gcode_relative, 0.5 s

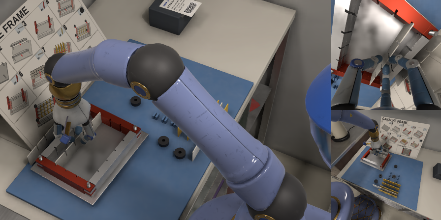R 585 -51 865, 2 -1 -100, 100 -5 2, 17, tips 0 -18 147, 13 8 146, -14 8 147. Base. Camera 6 505 1912, 31 -55 -78, -88 -48 -2

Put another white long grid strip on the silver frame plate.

G91 G1 X0.1 Y0.1 Z9.5 A0.0 B0.0 C0.0 S18.0
M100 (thumb) 0.0 1.7 -0.6
